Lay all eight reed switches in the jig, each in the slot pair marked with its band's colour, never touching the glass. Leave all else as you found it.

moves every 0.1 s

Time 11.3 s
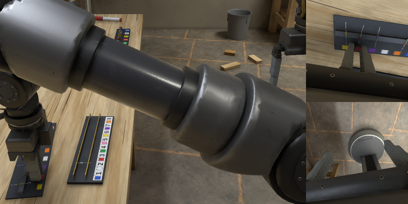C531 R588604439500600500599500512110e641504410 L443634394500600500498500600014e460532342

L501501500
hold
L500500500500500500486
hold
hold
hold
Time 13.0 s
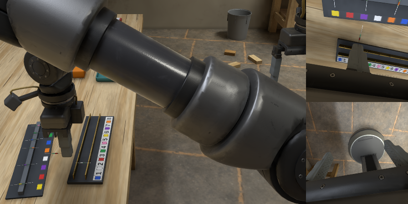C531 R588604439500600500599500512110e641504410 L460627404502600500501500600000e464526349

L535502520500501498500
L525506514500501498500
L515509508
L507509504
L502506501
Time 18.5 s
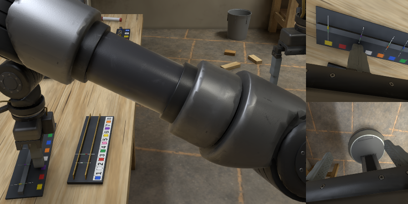C531 R588604439500600500599500512110e641504410 L441635403500600500484500599000e461534351

hold
L500495500
L501490500
L503488503
L507489508500501500500
L513490516500502500500
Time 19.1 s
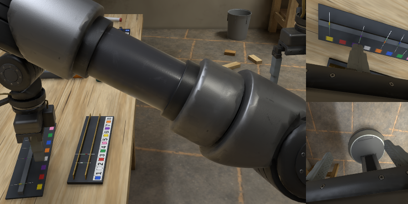C531 R588604439500600500599500512110e641504410 L442630404500600500485500599000e462531352

L519492523500502499500
L524494529500503499500
L528494535500503499500
L530495537500504499500
L531497537500504499500
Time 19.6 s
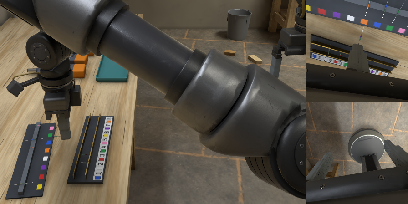C531 R588604439500600500599500512110e641504410 L455627420501600500490501600000e468527365

L530499537501503498500
L529500536501503498500
L525502532501503499500
L522504527500503499500
L516506519
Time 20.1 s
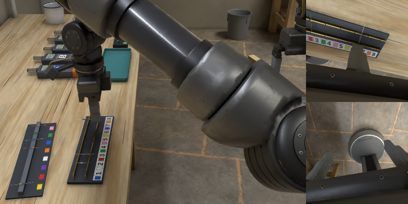C531 R588604439500600500599500512110e641504410 L469628437503600500496500600000e475527381

L509508511
L504507505
L501505501
L500503500
L500502500
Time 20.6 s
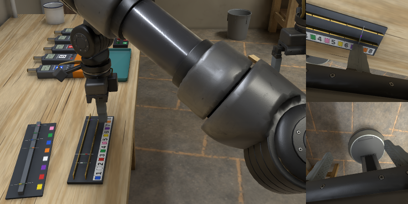C531 R588604439500600500599500512110e641504410 L472631440504600500496500600000e476529385

hold
hold
hold
L500501499
L500503499
L500503499
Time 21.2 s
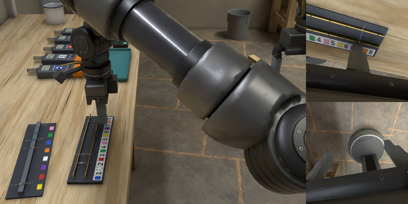C531 R588604439500600500599500512110e641504410 L472632440504600500496500600000e476530385

L500503500
L500502500
L501502500
hold
hold
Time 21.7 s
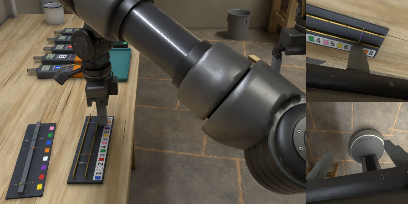C531 R588604439500600500599500512110e641504410 L472633440504600500496500600000e476530385

L500501500
hold
L500500500
L500498500
L500496500
L500495500
hold
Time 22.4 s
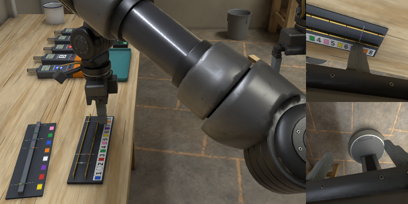C531 R588604439500600500599500512110e641504410 L472632440504600500496500600000e476530385

hold
L500499500
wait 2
L501501500500500498500
L501502500500500496500
L500503500
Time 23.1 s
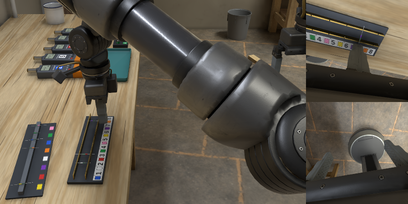C531 R588604439500600500599500512110e641504410 L472632440506600500496501600000e476530384

L500503500
L501503500
L501502500
hold
hold
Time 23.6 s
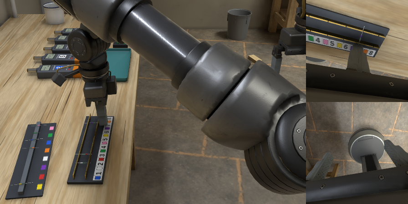C531 R588604439500600500599500512110e641504410 L472633440507600500496501600000e475531385

L500501500
L500502500500500500514
hold
hold
hold
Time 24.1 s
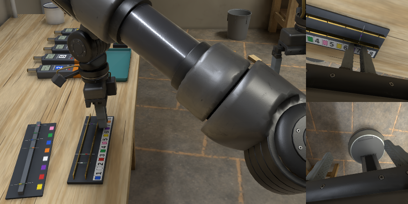C531 R588604439500600500599500512110e641504410 L472634440507600500496501600014e475532385

hold
hold
L500494500
L500488500
L497486500
L491488499
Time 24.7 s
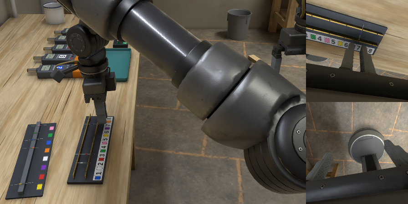C531 R588604439500600500599500512110e641504410 L471630440507600500496500600014e476529384

L482491499500499501500
L474493500500498502500
L466495500500497502500
L460496499500496503500
L458498499500496503500
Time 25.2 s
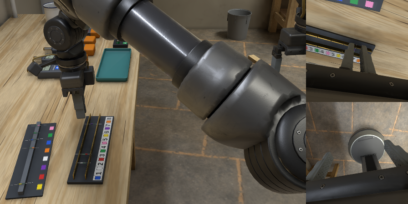C531 R588604439500600500599500512110e641504410 L456626440505600500492500600014e475530384

L458500500500497503500
L463503500500497503500
L469505499500497503500
L479508499
L487508500500499501500
